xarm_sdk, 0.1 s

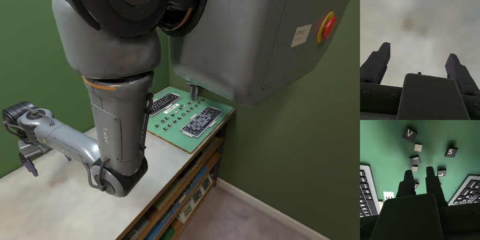R 543 -398 54, -11 14 -98, -84 -55 2, 22. L 434 408 104, 0 0 -100, 0 -100 0, 94. Base. Camera -187 342 606, 62 -53 -58, -65 -76 0
right.set_servo_cartesian([542.9, -397.6, 53.8, 179.1, 10.5, -56.8])
right.set_gripper_position(198)
left.set_servo_cartesian([433.9, 408.3, 104.0, -180.0, 0.0, 0.0])
left.set_gripper_position(850)
base.move(0.0, 0.0, 0.0)

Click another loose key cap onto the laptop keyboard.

right.set_servo_cartesian([549.6, -400.5, 49.8, 179.9, 11.9, -53.7])
left.set_servo_cartesian([433.3, 408.6, 104.1, -180.0, 0.0, 0.0])
base.move(0.0, 0.1, 0.0)
